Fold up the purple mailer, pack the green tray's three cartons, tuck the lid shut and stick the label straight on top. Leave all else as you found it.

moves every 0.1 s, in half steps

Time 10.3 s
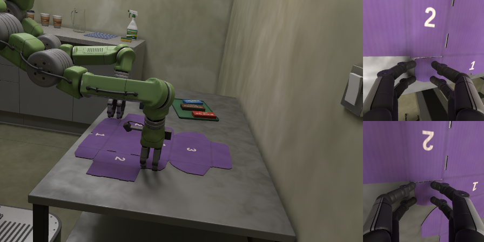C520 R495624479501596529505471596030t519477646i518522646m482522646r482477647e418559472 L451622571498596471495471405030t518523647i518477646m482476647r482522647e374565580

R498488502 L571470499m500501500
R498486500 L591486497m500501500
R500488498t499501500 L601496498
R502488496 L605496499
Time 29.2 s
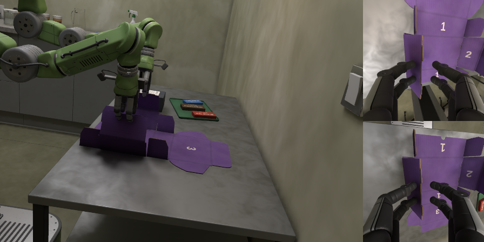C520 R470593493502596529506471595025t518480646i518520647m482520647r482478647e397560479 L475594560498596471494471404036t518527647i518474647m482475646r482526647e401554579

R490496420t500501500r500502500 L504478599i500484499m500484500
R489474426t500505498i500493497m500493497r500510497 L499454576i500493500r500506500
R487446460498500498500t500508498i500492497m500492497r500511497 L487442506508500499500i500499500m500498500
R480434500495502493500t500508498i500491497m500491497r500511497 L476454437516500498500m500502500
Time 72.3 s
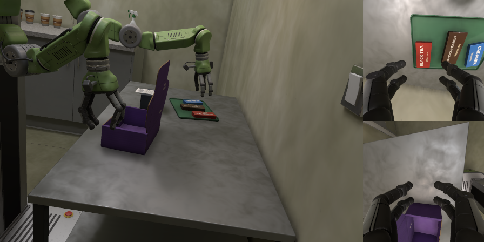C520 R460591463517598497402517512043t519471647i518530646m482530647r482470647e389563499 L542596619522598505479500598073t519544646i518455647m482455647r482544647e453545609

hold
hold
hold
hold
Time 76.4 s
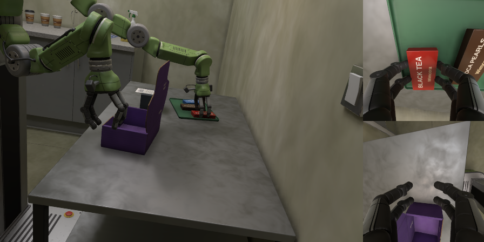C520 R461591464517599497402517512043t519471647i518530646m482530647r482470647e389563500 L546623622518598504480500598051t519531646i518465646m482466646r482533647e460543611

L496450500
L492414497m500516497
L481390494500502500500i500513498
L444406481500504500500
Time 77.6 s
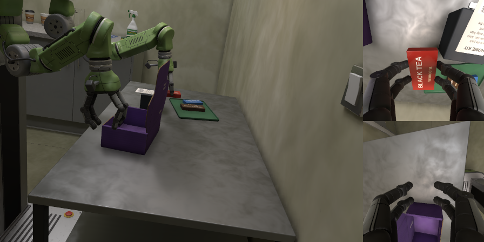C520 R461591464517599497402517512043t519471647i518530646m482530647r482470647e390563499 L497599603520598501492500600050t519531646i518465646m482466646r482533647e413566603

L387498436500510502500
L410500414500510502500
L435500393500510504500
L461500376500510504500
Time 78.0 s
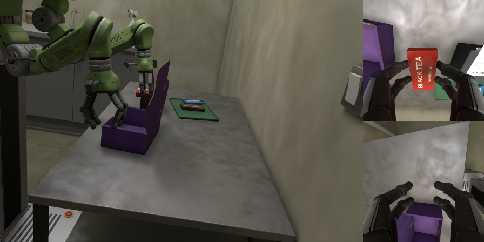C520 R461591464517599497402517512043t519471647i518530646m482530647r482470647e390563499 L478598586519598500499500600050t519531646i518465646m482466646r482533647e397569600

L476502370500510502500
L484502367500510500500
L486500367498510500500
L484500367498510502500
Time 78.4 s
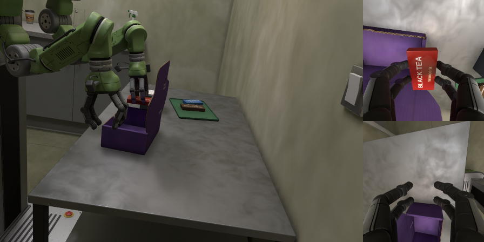C520 R461591464517599497402517512043t519471647i518530646m482530647r482470647e390563499 L474598559519598500505499600050t519531646i518465646m482466646r482533647e401569594

L482500367498510502500
L484498367498510500500
L488498373498510500500
L489500396498508500500
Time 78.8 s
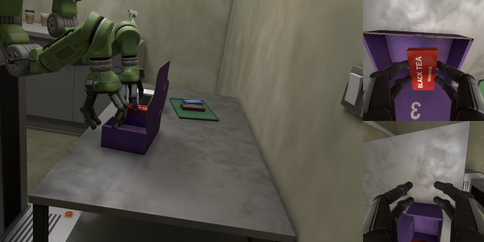C520 R461591464517599497402517512043t519471647i518530646m482530647r482470647e390563499 L471598532518598499512499599050t519531646i518465646m482466646r482533647e408567581

L491500426
L493498461
L496498485496502500500
hold
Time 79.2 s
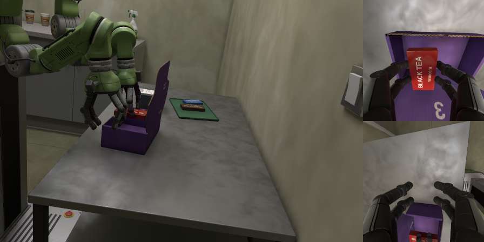C520 R461591464517599497402517512043t519471647i518530646m482530647r482470647e390563499 L470599521518598498514500599050t519531646i518465646m482466646r482533646e410566575

hold
hold
hold
hold
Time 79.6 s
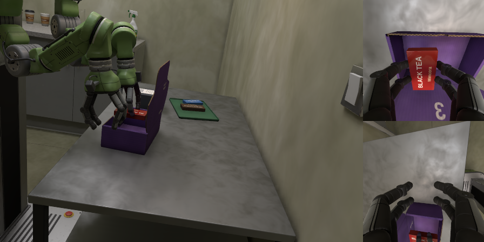C520 R461591464517599497402517512043t519471647i518530646m482530647r482470647e390563499 L470599521518598497514500599050t519531646i518465646m482466646r482533646e410566576

hold
hold
L500498504
hold
hold
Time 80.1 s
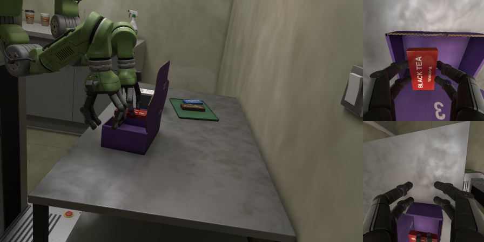C520 R461591464517599497402517512043t519471647i518530646m482530647r482470647e390563499 L470599521518598497514500599050t519531646i518465646m482466646r482533646e411566576

hold
L498514502
L500532502
L500548500
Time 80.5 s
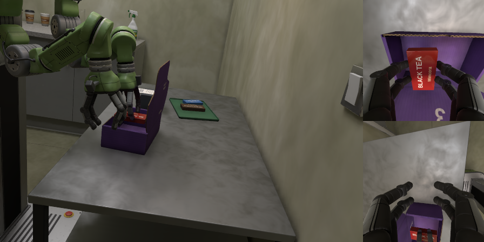C520 R461591464517599497402517512043t519471647i518530646m482530647r482470647e390563499 L471603521518598497514500599050t519531646i518465646m482466646r482533646e410568576

L500556500
L498562500
L498562502
L498562502
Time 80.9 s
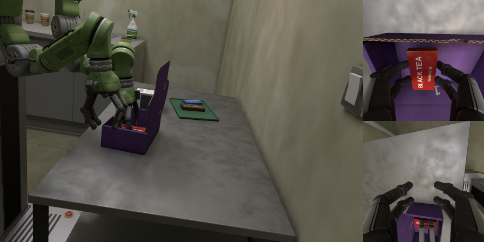C520 R461591464517599497402517512043t519471647i518530646m482530647r482470647e390563499 L471617521518598497514500599050t519531646i518465646m482466646r482533646e409573577

L500558502
L500538500
L500516502
L498502502
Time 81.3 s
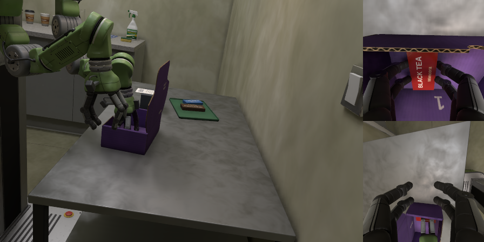C520 R461591464517599497402517512043t519471647i518530646m482530647r482470647e390563499 L471624521518598497514500599050t519531646i518465646m482466646r482533646e408575578

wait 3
Lt500495499i500507499m500508499r500492499
Lt501500500i500501500m500501500r500499500
Lt500501500i500499500m500499500r500501500
Lt500502500i500499500m500499500r500502500
Lt500502500i500498500m500498500r500502500
Lt500503500i500497500m500498500r500502500
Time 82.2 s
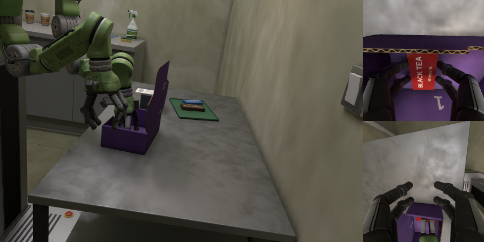C520 R461591464517599497402517512043t519471647i518530646m482530647r482470647e390563499 L471624521519598497514500599055t519534647i518463646m482464647r482535647e408575579

Lt500506500i500495500m500495500r500504500
Li500497500m500497500
Lt499503500i500499500
Li500502500
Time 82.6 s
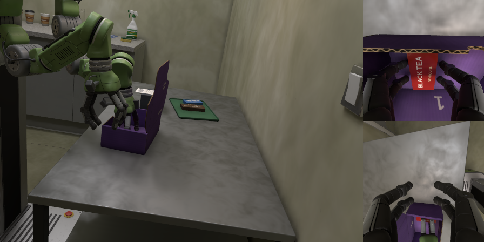C520 R461591464517599497402517512043t519471647i518530646m482530647r482470647e390563499 L471624521518598497514500599064t519539647i518459646m482461647r482539647e408575579

L498486502
L498460502
L498426502
L498396502
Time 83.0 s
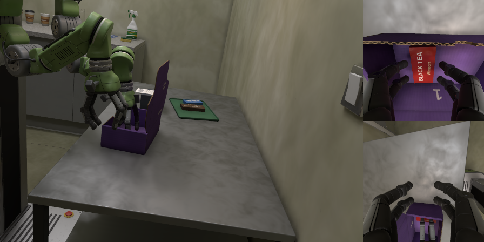C520 R461591464517599497402517512043t519471647i518530646m482530647r482470647e390563499 L471616521519598497515501599062t518539647i518461646m482461647r482539647e408573578

L500388516
L505400543502498500500
L508432578502494502500
L511470606502492502500
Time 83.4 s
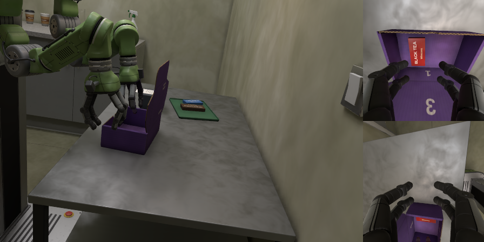C520 R461591464517599497402517512043t519471647i518530646m482530647r482470647e390563499 L472596529519598497513501599062t518539647i518461646m482461647r482539647e410567579

L513498625502492502500
L514506631502492500500
L514508631502492500500
L512508628502490502500
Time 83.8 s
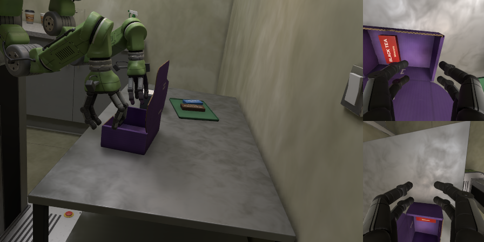C520 R461591464517599497402517512043t519471647i518530646m482530647r482470647e390563499 L475596555518598498507501600062t518539647i518461646m482461647r482539647e404569591

L514506627502490502500
L516508627502490500500
L525508626502492500500
L537510624502492500500
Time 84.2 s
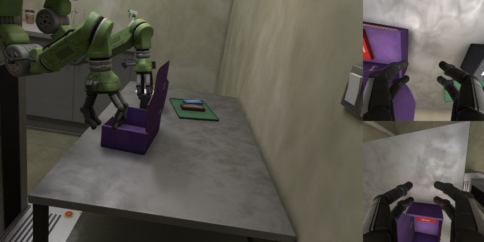C520 R461591464517599497402517512043t519471647i518530646m482530647r482470647e390563499 L479598580517598499501501600062t518539647i518461646m482461647r482539647e401570599

L554512616502490500500
L570514605502490500500
L581514597502490500500
L587514593502492500500
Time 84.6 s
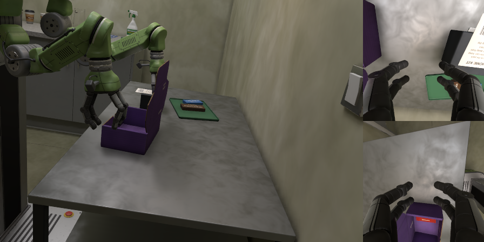C520 R461591464517599497402517512043t519471647i518530646m482530647r482470647e390563499 L493600602516599500494501600062t518539647i518461646m482461647r482539647e412569603

L587514591502492500500
L587514591502490498500
L589514592502490498500
L590514590502492498500
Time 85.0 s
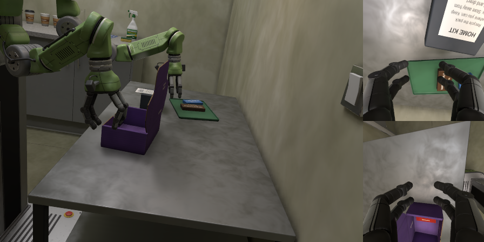C520 R461591464517598497402517512043t519471647i518530646m482530647r482470647e389563499 L512604621515599501488501599062t518539647i518461646m482461647r482539647e429565609

Re502502500 L590514590500492498500e577444542
L588514590500492498500
L577510580502492498500
L559508562502494496500
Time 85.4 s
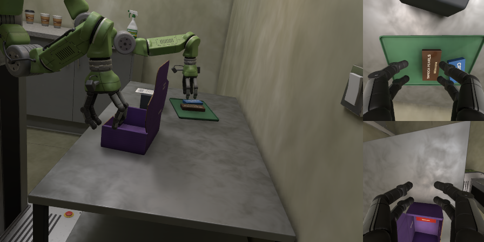C520 R461591464517599497402517512043t519471647i518530646m482530647r482470647e390563499 L530607639514599502483500599062t518539647i518461646m482461647r482539647e446552618

L537504539500496496500
L516500518
L503498504
hold
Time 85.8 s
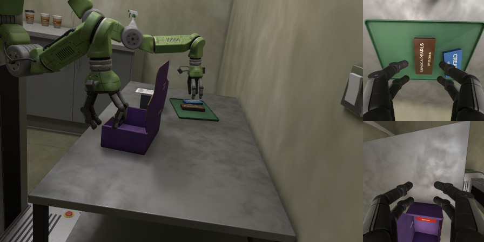C520 R461591464517599497402517512043t519471647i518530646m482530647r482470647e389563499 L535608644515599502481501598062t518539647i518461646m482461647r482539647e451548621

hold
hold
hold
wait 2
L496498498
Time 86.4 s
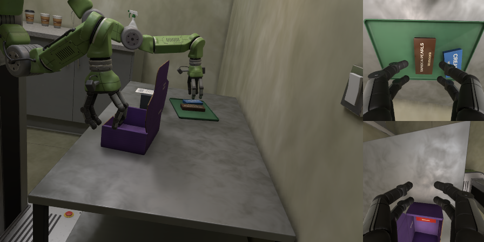C520 R461591464517599497402517512043t519471647i518530646m482530647r482470647e389563499 L535608644516599503481500598062t518539647i518461646m482461647r482539647e451548621

hold
hold
hold
L498512500t500504500i500496500m500496500r500505500
L496530500
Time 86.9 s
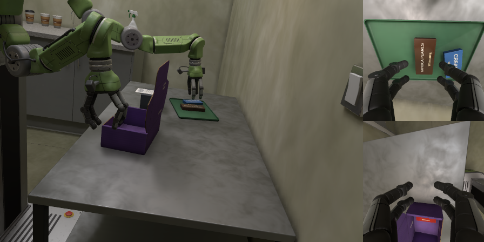C520 R461591464517599497402517512043t519471647i518530646m482530647r482470647e389563499 L535609644516599503481500598063t518540647i518460646m482460647r482540647e451548621

L494546497t500504500m500496500r500504500
L494554497500502500500
L496554498
L498546500
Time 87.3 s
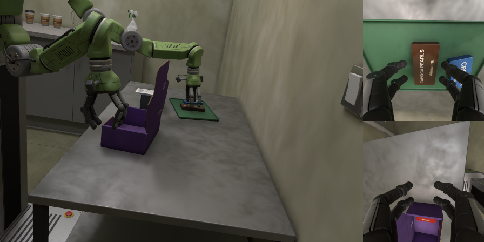C520 R461591464517599497402517512043t519471647i518530646m482530647r482470647e389563499 L534620644515599502482500598070t518543647i518457646m482457647r482543647e451550621

L498528500
hold
hold
hold
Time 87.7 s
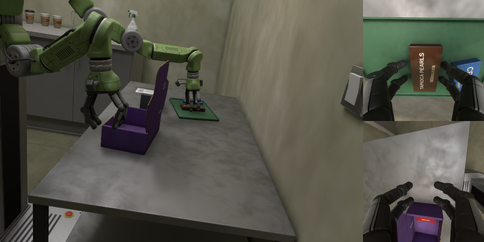C520 R461591464517599497402517512043t519471647i518530646m482530647r482470647e389563499 L535624644515599502482500598070t518543647i518457646m482457647r482543647e451551621

hold
Lt500497500i500503500m500503500r500497500
Lt500491500i500509500m500508500r500492500
Lt500488500i500512500m500512500r500488500
Lt500488500i500511500m500512500r500488500
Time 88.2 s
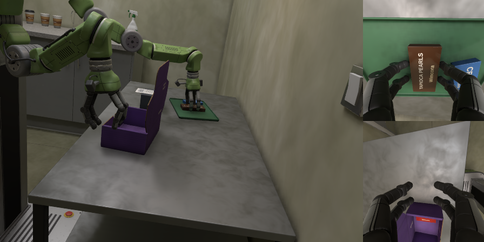C520 R461591464517599497402517512043t519471647i518530646m482530647r482470647e389563499 L535624644515599502482500598057t518536647i518464646m482463647r482537647e451551621

Lt500497499i500505499m500505499r500495499
Lt500494498i500511498m500509498r500490498
L496494500t500491498i500517497m500515497r500485497
L498476500i500516497m500514497
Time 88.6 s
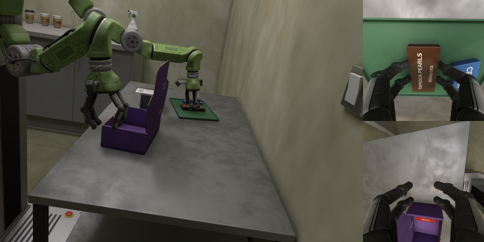C520 R461591464517599497402517512043t519471647i518530646m482530647r482470647e389563499 L534623644515599502482500598053t518534646i518466646m482466646r482535647e451551621

L498452500i500515497r500486497
L495416495
L485394488m500512498
L462404465500504500500
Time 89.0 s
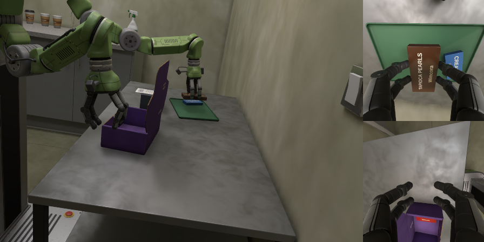C520 R461591464517599497402517512043t519471647i518530646m482530647r482470647e389563499 L533606642516599503482500598053t518534646i518466646m482466646r482535647e449550620

L433436437500508500500
L413468419500508502500
L408486412500508502500
L406494410500510502500
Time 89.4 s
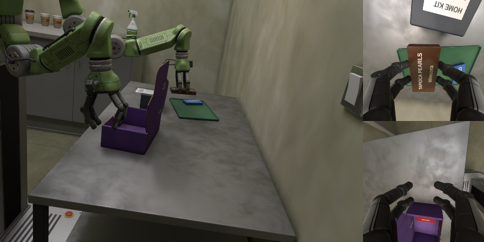C520 R461591464517599497402517512043t519471647i518530646m482530647r482470647e390563499 L515599626517599502488500599053t518534646i518466646m482466646r482535647e435559612

L406498410500510502500
L408498410500510502500
L408498412500510504500
L406496412500510504500
